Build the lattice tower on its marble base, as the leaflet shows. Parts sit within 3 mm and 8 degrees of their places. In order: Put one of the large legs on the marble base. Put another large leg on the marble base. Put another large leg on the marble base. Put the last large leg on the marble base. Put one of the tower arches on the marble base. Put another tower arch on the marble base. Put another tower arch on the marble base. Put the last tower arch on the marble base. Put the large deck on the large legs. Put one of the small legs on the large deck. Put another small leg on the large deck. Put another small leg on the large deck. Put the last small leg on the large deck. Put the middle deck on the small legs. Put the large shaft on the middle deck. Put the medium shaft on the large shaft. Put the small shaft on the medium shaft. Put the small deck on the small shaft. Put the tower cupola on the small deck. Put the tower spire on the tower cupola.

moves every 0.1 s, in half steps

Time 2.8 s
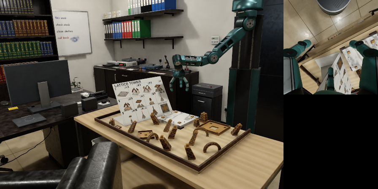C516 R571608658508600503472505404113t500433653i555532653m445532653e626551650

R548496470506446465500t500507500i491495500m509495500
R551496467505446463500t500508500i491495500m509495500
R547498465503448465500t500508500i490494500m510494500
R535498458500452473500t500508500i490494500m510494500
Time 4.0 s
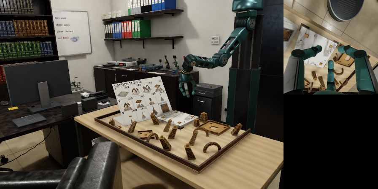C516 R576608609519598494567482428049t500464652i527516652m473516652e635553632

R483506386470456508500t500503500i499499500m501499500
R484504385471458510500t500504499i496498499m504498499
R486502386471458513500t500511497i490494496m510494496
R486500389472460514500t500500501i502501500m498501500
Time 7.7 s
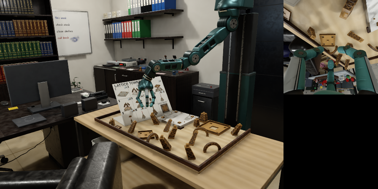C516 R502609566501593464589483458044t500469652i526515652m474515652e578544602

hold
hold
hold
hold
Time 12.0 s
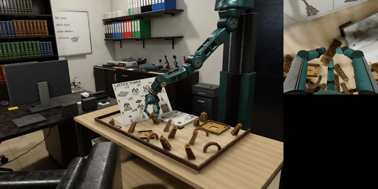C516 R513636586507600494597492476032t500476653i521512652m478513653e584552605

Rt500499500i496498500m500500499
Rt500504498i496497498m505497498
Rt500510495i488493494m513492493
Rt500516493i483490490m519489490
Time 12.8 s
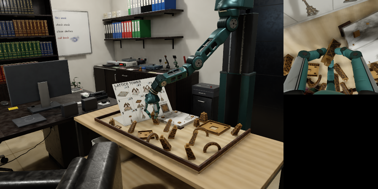C516 R513635586508600494597491476027t500479652i518510652m479512652e584553605

R500476500
R500476500m516490493
R500478500t500512495m517489492
R500482500t500514494i486492492m519488490
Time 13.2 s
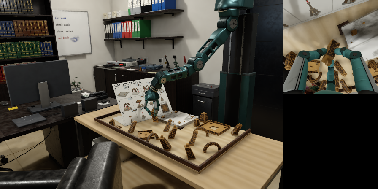C516 R513630586507600494597492476027t500479652i517510651m479512652e586555606

R500490500t500515493i484491491m521487489
Rm521487488
Rm521487488
Rm521487488
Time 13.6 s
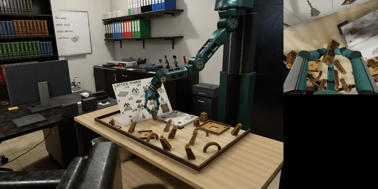C516 R513629586507600494597491476026t500479652i517510651m479512652e587555606

Rm521487488
R500496500m521487488
R500488500i484492491m520487488
R503480502498502499500i484492491m520486488
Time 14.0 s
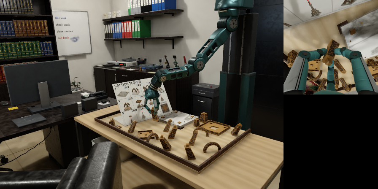C516 R513627586507600494597492476026t500479652i517510651m480512652e587556606

R508470502i484492491m520486488
R519464504502504497500i484492491m520486489
R533462508503508495500i484492491m520486489
R554468514504514493500i484492491m520486489
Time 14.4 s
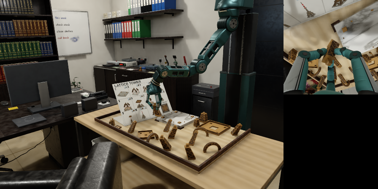C516 R518620588509599495595489471026t500479652i517510651m480512652e591559607

R577472519505518491500i484492491m520486488
R595476520503524490500i484492491m520486488
R607480525503528490500i484492491m520486488
R611488525503528490500i483492491m520486488
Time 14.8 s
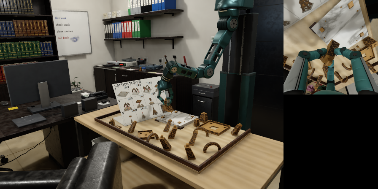C516 R539615592514599495588485454026t500479652i517510651m480512652e604569611

R613494526505530491500i483492491m520486488
R610502527505530491500t499515493i483492491m520486488
R607508525505528491500t499515493i483492491m520485488
R594514522505524491500t499515493i483492491m520485488
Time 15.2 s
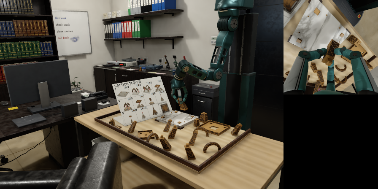C516 R563615598518598495575483436026t500479652i517510651m480512652e621576615

R579522520503520490500t499515493i483493491m520485488
R557532514502514492500t499515493i483493491m520485488
R537540508503508495500t499515493i483493491m520485488
R520538505502504497500t499515493i483493491m520485488
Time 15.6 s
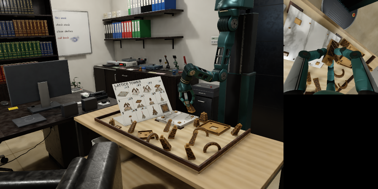C516 R574623600521598495568481429026t500479652i517510651m480512652e630578619

R511528502t499515493i483493491m520485488
R503516499t499515493i483493491m520485488
R500506500t499515493i484493491m520485488
Rt499515493i484493491m520485488
Rt499515493i484493491m520485488
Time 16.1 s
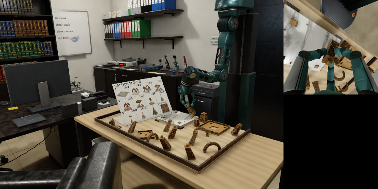C516 R575626601522597495568481429026t500479652i517510651m480512652e632579620

Rt499515493i484493491m520485488
Rt499515494i484493492m520485489
Rt499515493i484493492m520485488
Rt499515493i484494492m520484488
Rt499515493i484494492m520484488
R500502500t499515493i484494492m520484488
R498506499501500498500t499515493i484494492m520484488
R498510499t499515493i484494492m520484488
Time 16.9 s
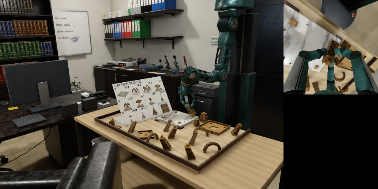C516 R575627600523597495568481429026t500480652i517510651m480512652e632579620

R498514499501500498500t499515493i484494492m520484488
R500514500t499515493i484494492m520484488
R500510500t499515493i484494492m520484488
R500508500t499515493i484494492m520484487
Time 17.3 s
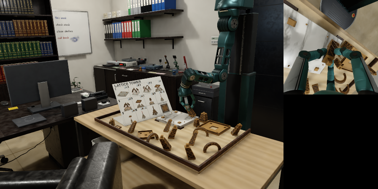C516 R574629600523597495568481429026t500480652i517510651m480512652e631579620

R500508500t499515493i485494492m520484487
R500510500t499515493i485494493m520484488
R500510500t499515493i485494492m519484488
R500506500t499515493i485495493m519484488
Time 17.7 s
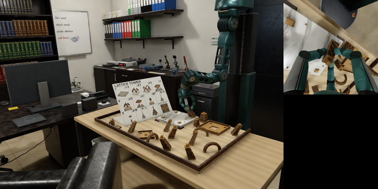C516 R574631600523597495568481429026t500480652i517510651m480512652e632579620

Rt499515493i485495493m520484488
Rt499515493i485495493m520484488
Rt499515493i485495493m520484488
Rt499515493i485495493m520484488
Rt499515493i485495493m520484488
Rt499515493i485495493m520484488
Rt499515493i485495493m520484488
Rt499515493i485495493m519484488
Rt499508497i492498497m510491495
Rt500499500i499500500m501500500
Ri501501500m499500500
R500502500t500498500i502501500m499501500
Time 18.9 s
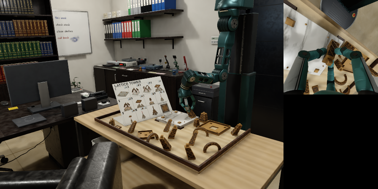C516 R574631600523597495568481429029t500478652i519511652m478513652e632579620

Rt500498500i502501500m499501500
Rt500497500i502501500m498501500
Rt500491500i508505500m493504500
Ri508505500m494503500
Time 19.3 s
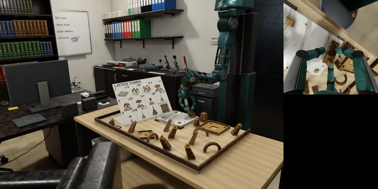C516 R574632600523597495568481429039t500472652i523513652m474515652e632579620

Rm496502500
hold
R497494501t500499500
R495486501
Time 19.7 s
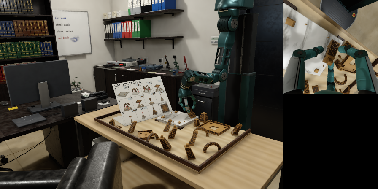C516 R574631601523597495568481429048t500468652i528516652m472516652e632579620

R487474502
R478460501
R468444499
R460428497500498500500
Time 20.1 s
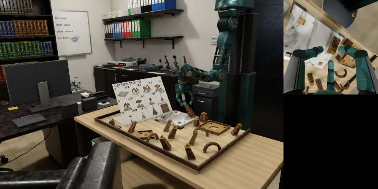C516 R569621601523597495568481429048t500468652i528516652m472516652e627578618

R457424486503490499500
R458428470506482501500
R461432448510472503500
R463438426511466504500
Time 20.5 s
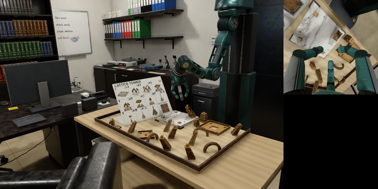C516 R560605593521598504579485440048t500468652i528516652m472516652e615574611

R464444408514462508500
R465448399517460510500
R468454394517460510500
R472458392517460510500
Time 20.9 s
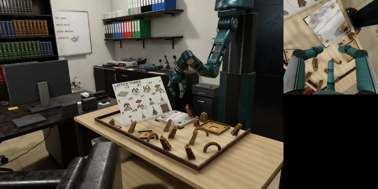C516 R552594571511597521594497465048t500468652i528516652m472516652e608566595

R475460391519460511500
R477460391519460511500
R479460392519460511500
R479460392520460510500
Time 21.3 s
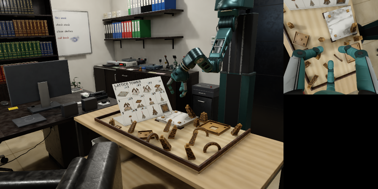C516 R547586548494593537600508495048t500468652i528516652m472516652e606554578

R482462394518460509500
R486464403516460508500
R489470418514466508500
R491474434509472508500
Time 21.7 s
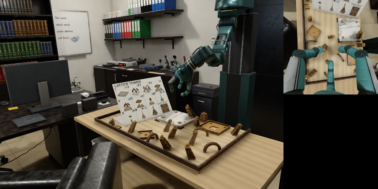C516 R543578528478587545597512523048t500468652i528516652m472516652e606540564

R494482452504480505500
R494488471503488502500
R498494485502492501500
hold
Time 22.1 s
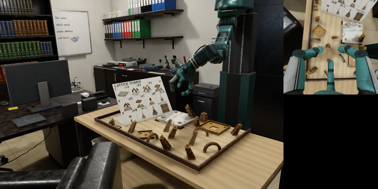C516 R542576522473585545594513532048t500468652i528516652m472516652e606534560

hold
hold
R499502502
R500510500e498510499
R500524500e500522500
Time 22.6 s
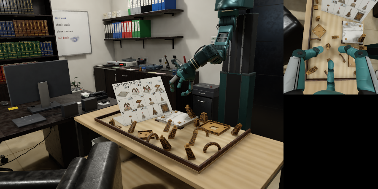C516 R542577522473585545594514532048t500468652i528516652m472516652e607535560

R500534500e500534500
R500544500e500540500
R500550500e500542500
R500548500e500540500
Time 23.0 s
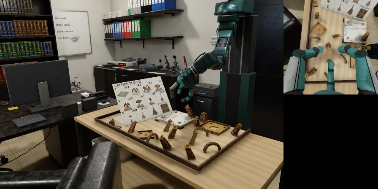C516 R542586522473585545594513532048t500468652i528516652m472516652e607543560

R500540500e500538500
R500538500e500538500
R500536500e500538500
R500534500e500538500
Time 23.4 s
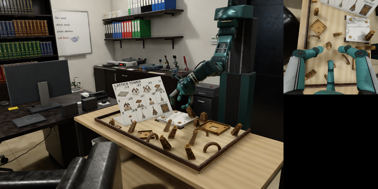C516 R542595522473585545594513532048t500468652i528516652m472516652e607552560

R500536500e500538500
R500538500e500538500
R500538500e500538500
R500538500e500538500
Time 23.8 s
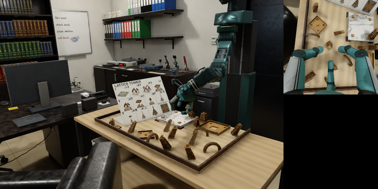C516 R542603522473585545594513532048t500468652i528516652m472516652e607560560

R500536500e500538500
R500540500e500540500
R500540500e500540500
R500540500e500540500
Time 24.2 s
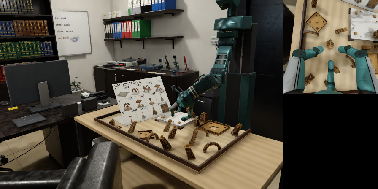C516 R542611522473585545594513532048t500468652i528516652m472516652e607569560

R500538500e500540500
R500538500e500540500
R500532500e498540499
R500522500e498534499
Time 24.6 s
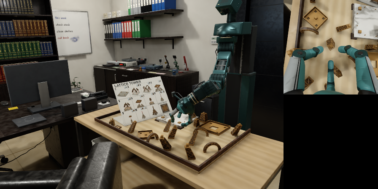C516 R542619522473585545594513532048t500468652i528516652m472516652e607577560

hold
hold
hold
hold
